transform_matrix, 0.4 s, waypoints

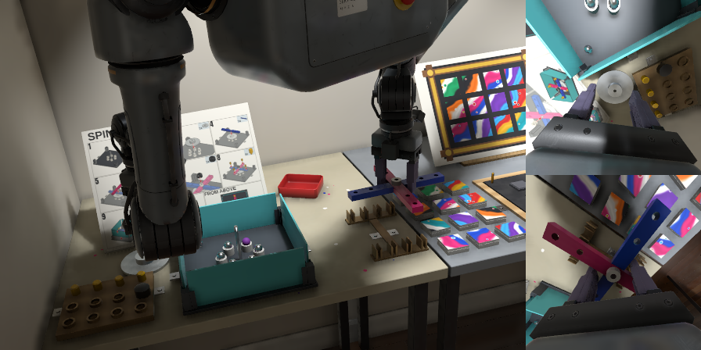R 127 -301 116, 0 0 -100, -94 -33 0, 58. L 422 152 114, 1 0 -100, -45 89 0, 60. Base. Camera -539 500 645, 75 -51 -42, -60 -79 -11
right matrix: 0.330 -0.944 0.000 0.127 -0.944 -0.330 -0.001 -0.301 0.001 0.001 -1.000 0.116; gripper: 0.058
left matrix: -0.895 -0.447 0.007 0.422 -0.447 0.895 0.002 0.152 -0.007 -0.001 -1.000 0.114; gripper: 0.060
base: 0.000 0.000 0.000

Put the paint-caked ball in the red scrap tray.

right matrix: 0.329 -0.944 0.000 0.127 -0.944 -0.329 -0.001 -0.301 0.001 0.001 -1.000 0.116; gripper: 0.048
left matrix: -0.833 -0.553 0.001 0.307 -0.553 0.833 0.003 0.045 -0.002 0.002 -1.000 0.114; gripper: 0.057
